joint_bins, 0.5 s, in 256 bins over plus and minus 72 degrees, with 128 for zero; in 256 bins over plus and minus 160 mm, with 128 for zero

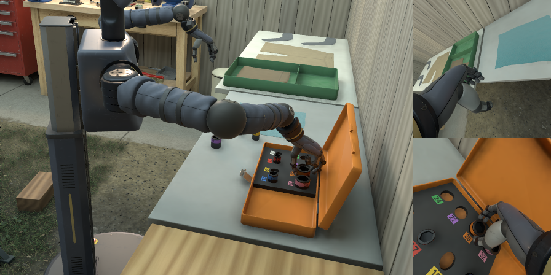R joints 93 47 -108 94 56 -55 68, 641 -244 45, 0 1 -100, 99 -10 0, 46, tips 15 16 124, 24 77 126, 6 77 126, -10 40 62, -22 39 57. L joints 68 101 -55 117 86 -65 23, 435 468 205, 0 0 -100, -100 -6 0, 60, tips 15 -9 124, 21 -84 126, 4 -85 125, -12 -85 122, -28 -87 109. Torso joints 614. Base. Camera 73 -1358 726, 19 88 -44, 98 -19 5

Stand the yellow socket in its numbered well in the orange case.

136 122 130 135 133 116 134 98 128 131 128 128 126 128 128 126 128 128 128 131 128 128 129 128 128 128 128 128 128 128 160 128 128 128 128 128 128 128 128 128 128 128 128 128 128 128 129 128 128 128
